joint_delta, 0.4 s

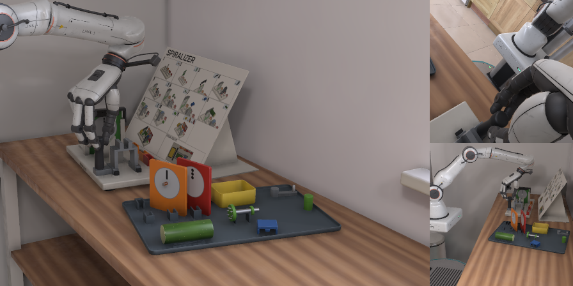R joints -24 39 65 -64 150 116, 556 189 936, 0 -1 -100, -90 -44 0, 18, tips 21 47 176, 34 86 178, 8 86 177, -14 61 80, -31 59 72. Torso joints 416. Base. Camera 74 -1493 1450, 42 86 -29, 90 -43 2

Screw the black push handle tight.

R548503498646466707485t503530489i497484494m500487494r500500500l501500500 B500500500
